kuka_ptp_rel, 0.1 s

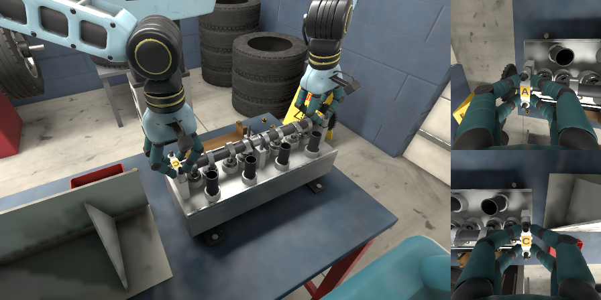R joints 96 34 -114 101 -89 70 -24, 450 -123 171, -2 -1 -100, 0 -100 1, 9, tips 19 -12 129, 19 13 130, -19 13 130, -19 -12 130. L joints 95 49 -114 107 -99 79 -31, 450 241 171, 1 19 -98, -1 -98 -19, 9, tips 19 12 129, 19 -13 130, -19 -13 130, -19 12 130. Torso joints 802. Base. Camera 796 -202 509, -66 35 -66, 48 88 0

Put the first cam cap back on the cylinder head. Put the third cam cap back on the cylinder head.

R: GRIP(0.0)
R: SET_thumb({thumb_x 0.0, thumb_y -10.6, thumb_z 5.0})
R: SET_index({index_x 0.0, index_y 16.4, index_z 11.4})
R: SET_middle({middle_x 0.0, middle_y 17.5, middle_z 12.4})
R: SET_ring({ring_x 0.0, ring_y -18.0, ring_z 12.0})
L: GRIP(0.0)
L: SET_thumb({thumb_x 0.0, thumb_y 10.5, thumb_z 5.0})
L: SET_index({index_x 0.0, index_y -17.0, index_z 12.0})
L: SET_middle({middle_x 0.0, middle_y -18.0, middle_z 11.5})
L: SET_ring({ring_x 0.0, ring_y 16.5, ring_z 10.0})
